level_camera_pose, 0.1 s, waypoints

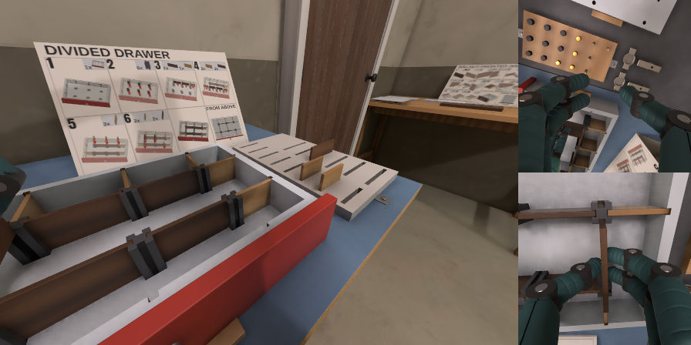R -238 111 88, -5 100 -2, -77 -5 -64, 0, tips 0 -9 145, 12 8 146, -12 7 147. L -460 -45 -29, 1 100 0, -81 0 58, 31, tips 0 25 145, 12 -23 147, -12 -23 147. Base. Head -30 30. Camera 190, 0 50 87, 100 0 0
R441528272495600498423495436000t500500500i500500500m500500500 L385489243501600500419500558031t500500500i500500500m500500500 B500500500 E500500

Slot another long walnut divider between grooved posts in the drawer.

R441535272495600498423495436000t500521488i500484492m500482491 L385489243501600500419500558032t500501500i500499500m500499500
